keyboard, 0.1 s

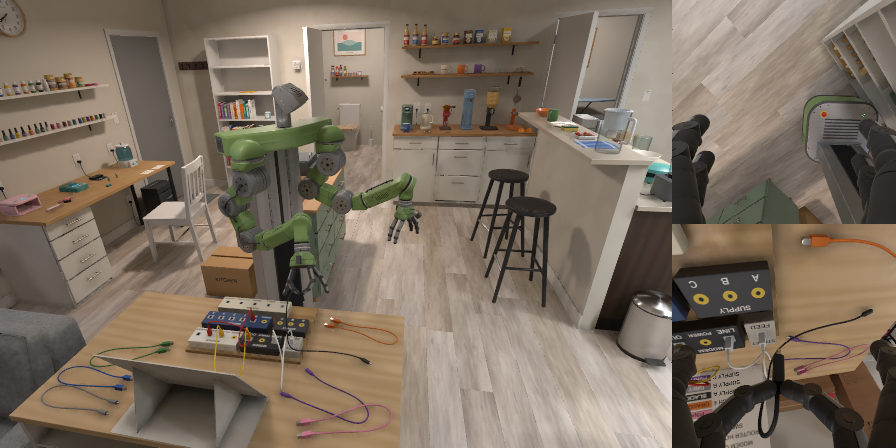R -145 804 1124, 3 84 -54, 97 -15 -17, 126, tips 18 -84 142, 18 82 143, -18 4 140, -18 -15 140. L 285 785 1525, 0 100 0, -79 0 -62, 126, tips 18 74 147, 18 -74 147, -18 -74 147, -18 74 147. Base. Camera 1775, -2 43 90, 100 4 0

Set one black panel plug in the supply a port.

R> a3 f20 w2 j1
